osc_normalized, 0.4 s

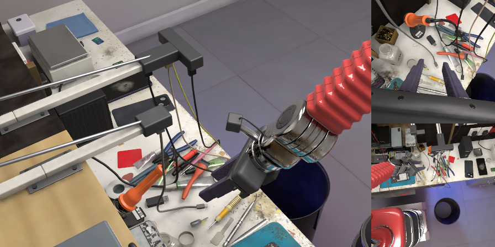R 362 483 879, 51 31 -80, 52 -86 0, 45. Camera -145 798 1632, 64 -33 -70, -52 -85 -7

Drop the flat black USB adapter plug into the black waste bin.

[0.218, 0.134, -0.146, -0.006, -0.091, 0.248, 0.29]
